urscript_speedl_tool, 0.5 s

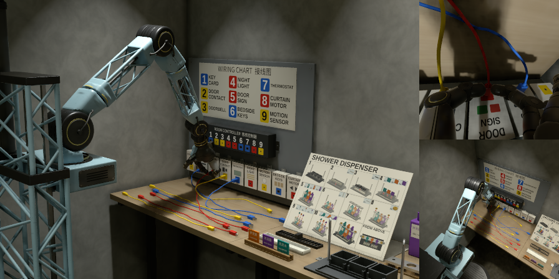R -4 629 2472, 19 89 41, -70 -17 69, 8, tips 0 -19 156, 30 126 155, 0 13 159, -30 126 156. Base. Camera 700, 0 18 98, 100 0 0

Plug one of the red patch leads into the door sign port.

speedl(in_tool([-0.010, -0.001, 0.007, 0.00, 0.00, 0.00]), a=5)
rq_move(255)
set_thumb([0.000, 0.000, 0.000])
set_index([0.000, 0.000, 0.000])
set_middle([0.000, 0.000, 0.000])
set_ring([0.000, 0.000, 0.000])
set_base([0.000, 0.000, 0.000])
